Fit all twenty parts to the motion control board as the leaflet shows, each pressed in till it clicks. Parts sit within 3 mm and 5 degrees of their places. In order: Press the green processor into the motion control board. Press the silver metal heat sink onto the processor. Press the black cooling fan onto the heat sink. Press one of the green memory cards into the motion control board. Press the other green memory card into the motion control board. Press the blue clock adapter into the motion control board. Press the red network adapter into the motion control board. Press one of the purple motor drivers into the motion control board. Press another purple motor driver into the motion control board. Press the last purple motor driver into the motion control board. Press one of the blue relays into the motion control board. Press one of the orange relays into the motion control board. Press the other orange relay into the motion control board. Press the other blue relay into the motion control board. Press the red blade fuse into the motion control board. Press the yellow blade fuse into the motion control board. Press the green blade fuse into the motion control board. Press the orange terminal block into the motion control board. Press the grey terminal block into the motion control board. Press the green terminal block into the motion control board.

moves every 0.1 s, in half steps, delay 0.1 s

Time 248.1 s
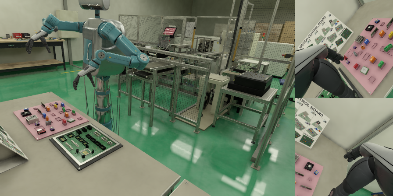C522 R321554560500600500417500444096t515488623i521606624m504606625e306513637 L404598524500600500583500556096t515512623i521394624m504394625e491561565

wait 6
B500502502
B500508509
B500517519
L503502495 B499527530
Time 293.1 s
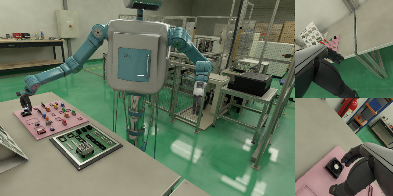C522 R308639521500600501420499560062t515509624i523585625m506585625e377573559 L566598466500600500520500598096t515512623i521394624m504394625e599561556

R464536526501512502500
R487536511501504502500
R498524501
hold
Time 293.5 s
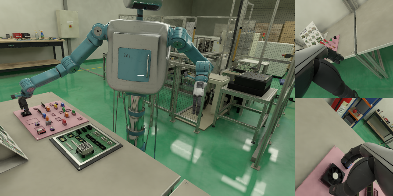C522 R301646525500600501425499567062t515509624i523585625m506585625e374571551 L566598466500600500520500598096t515512623i521394624m504394625e599561556

hold
R500500500
R500502500
R501510502500502500500
R501520502
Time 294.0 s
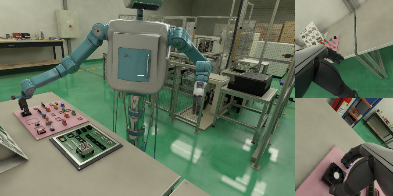C522 R301647525499600501425499566062t515509624i523585625m506585625e374571550 L566598466500600500520500598096t515512623i521394624m504394625e599561556

R501522502
R500516500
R500508500
hold
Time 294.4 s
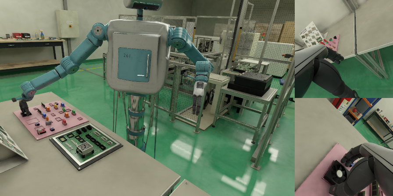C522 R301651526499600501426499567062t515509624i523585625m506585625e374571546 L566598466500600500520500598096t515512623i521394624m504394625e599561556

hold
Rt500503500i500497500m500497500
Rt500505500i500494500m500495500
Rt500505500m500495500
Rt500504500i500495500m500495500
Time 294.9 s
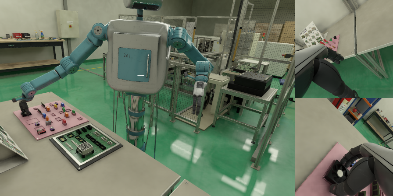C522 R301651526499600501426499567055t515512624i523581625m506582625e374571546 L566598466500600500520500598096t515512623i521394624m504394625e599561556

Rt500504500i500495500m500495500
Rt500504500m500495500
Rt500499500i501500500m500495500
Rt500506499i500498500m500498499
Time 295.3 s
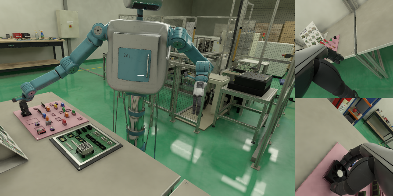C522 R301651526499600501426499567048t515514625i523577625m506577625e374571546 L566598466500600500520500598096t515512623i521394624m504394625e599561556

Rt501519497i499492499m500493498
Rt502531493i499486498m500488496
Rt502532492i499485497m500485496
Rt502533491i499483496m500483495
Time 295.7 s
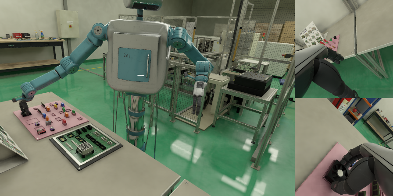C522 R301651526499600501426499567045t515517624i524576625m506576625e374571546 L566598466500600500520500598096t515512623i521394624m504394625e599561556

Ri498482496
Rt503533491m499483495
Ri498483497
hold
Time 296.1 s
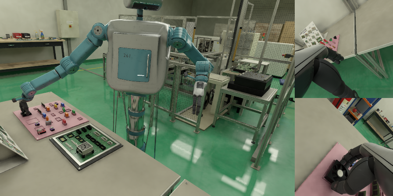C522 R301651526499600501426499567044t515517624i524575625m507576625e374571546 L566598466500600500520500598096t515512623i521394624m504394625e599561556

R500494500
R500484500
R500468500
R501452497
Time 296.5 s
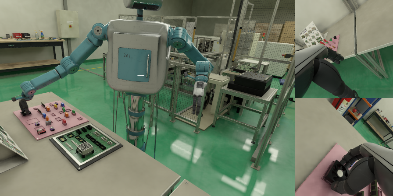C522 R301649525499600501426499567044t515517624i524575625m506575625e374571548 L566598466500600500520500598096t515512623i521394624m504394625e599561556

R515442489500488500500
R535444477500476500500e502502566
R549464468500468500500
R554486464502464499500
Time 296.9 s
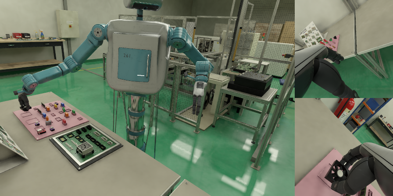C522 R306637522498600501419498558044t515517624i524575625m506575625e375571559 L566598466500600500520500598096t515512623i521394624m504394625e599561556

R555498462501462497500
R554500460499462498500
R555500462499462498500
R556500464500462500500
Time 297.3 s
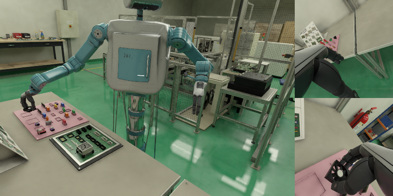C522 R318636514498600501406498533044t515516624i524575625m506575625e378572567 L566598466500600500520500598096t515512623i521394624m504394625e599561556

R555500462500460500500
R554502460499460498500e500494519
R553502462499462498500e497492516
R553500462499462498500e498494513
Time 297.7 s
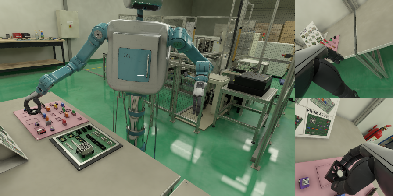C522 R329636505498600501400498505044t515516624i524575625m506575625e379572572 L566598466500600500520500598096t515512623i521394624m504394625e599561556

R553500462498462501500e499496511
R553500462498462501500
R553500462499462498500
R553500462499462498500
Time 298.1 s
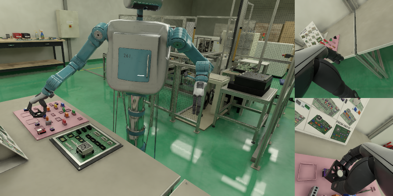C522 R341636497498600500403498477044t515516624i524575625m506575625e379571574 L566598466500600500520500598096t515512623i521394624m504394625e599561556

R555500462500462500500t504534490
R555500462500462500500
R553498460500462500500
R553500462499462498500
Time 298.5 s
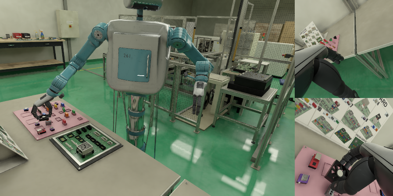C522 R353636489498600500413498450044t516517624i524575625m506575625e378571574 L566598466500600500520500598096t515512623i521394624m504394625e599561556

R553500462499462498500e488492487
R555500462500462500500e486492483
R555500462500462500500
R553500462499462498500
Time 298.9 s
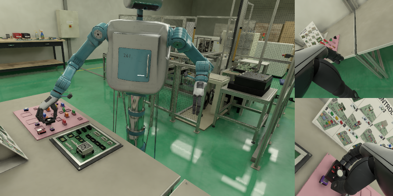C522 R363636482498600499428498430044t516517624i524575625m506576625e376570571 L566598466500600500520500598096t515512623i521394624m504394625e599561556

R553500462499462498500
R553500462499462498500
R553500462500462500500
R555498462500462500500
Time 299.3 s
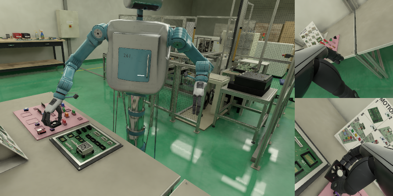C522 R376636473499600499454499411044t516517624i524575625m506576625e374570565 L566598466500600500520500598096t515512623i521394624m504394625e599561556

R554498460499462498500
R553500460499462498500
R553500462499462498500
R555500462499462498500
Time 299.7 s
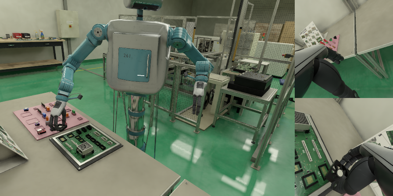C522 R388637464499600499481499402044t516517624i524575625m506576625e373570558 L566598466500600500520500598096t515512623i521394624m504394625e599561556

R553500462500462500500
R553498462500462500500
R555498462499462498500
R555500462499462498500
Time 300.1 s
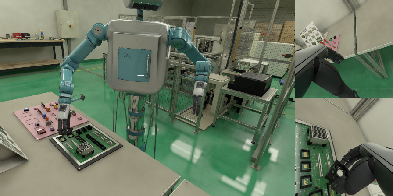C522 R399636456500600499509499400044t516517624i524576625m506576625e373570548 L566598466500600500520500598096t515512623i521394624m504394625e599561556

R555500462500462500500
R553498462500462500500
R553498462500462500500
R553500462499462498500
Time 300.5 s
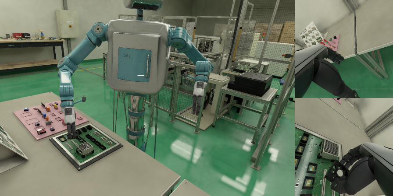C522 R411636448500600499537499407044t516517624i524576625m506576625e375569537 L566598466500600500520500598096t515512623i521394624m504394625e599561556

R555500462499460498500
R553500460500462500500
R547502464500466500500
R542504472500472500500
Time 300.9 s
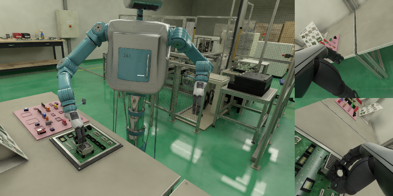C522 R421637441501600499559499419044t516517624i524576625m506576625e380568523 L566598466500600500520500598096t515512623i521394624m504394625e599561556

R524504484500482500500
hold
hold
hold
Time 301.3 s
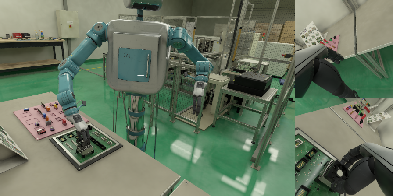C522 R427637437501600499569499428044t516517624i524576625m506576625e385568517 L566598466500600500520500598096t515512623i521394624m504394625e599561556

R507508496500496500500
R514514491500492500500
R510512493
R503504497498498501500
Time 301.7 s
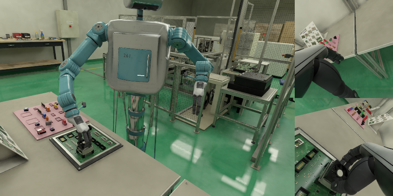C522 R428639436501600499572499430044t516517624i524576625m506576625e387568515 L566598466500600500520500598096t515512623i521394624m504394625e599561556

hold
hold
R499502498502496499500
R499504498502494499500t502533491m499484496
